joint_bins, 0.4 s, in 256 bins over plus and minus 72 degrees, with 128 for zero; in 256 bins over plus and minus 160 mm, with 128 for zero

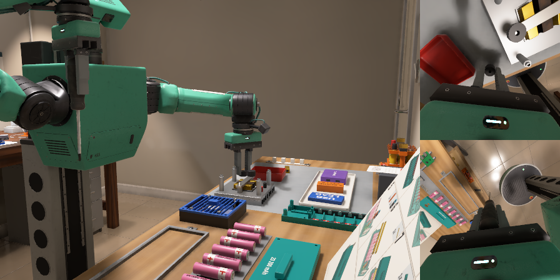R joints 156 71 -116 129 -50 106 -12, 333 -326 305, -1 -1 -100, -95 32 1, 29. L joints 79 48 -80 121 84 -95 35, 483 191 40, 0 0 -100, -60 -80 0, 24. Torso joints 549. Base. Camera 878 -851 309, -43 89 -15, 90 44 -1

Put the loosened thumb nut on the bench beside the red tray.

128 128 128 128 128 128 128 0 125 128 126 128 124 131 127 0 128 128 128 128
